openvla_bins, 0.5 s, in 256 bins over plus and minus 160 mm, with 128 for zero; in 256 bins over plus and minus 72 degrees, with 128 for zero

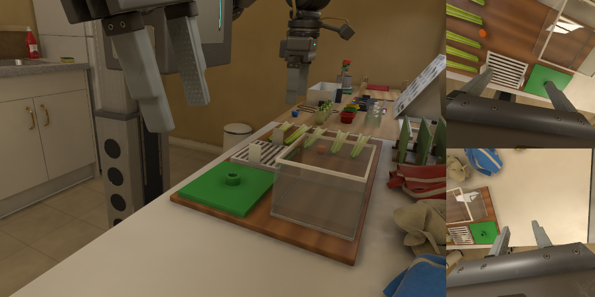R -37 -38 249, 19 88 43, -45 47 -76, 46. L 165 -122 670, -3 93 35, -40 31 -86, 110. Base. Camera 318, 3 -93 -35

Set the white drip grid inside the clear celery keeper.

128 140 155 139 124 110 107 128 128 128 128 128 128 255 128 128 128
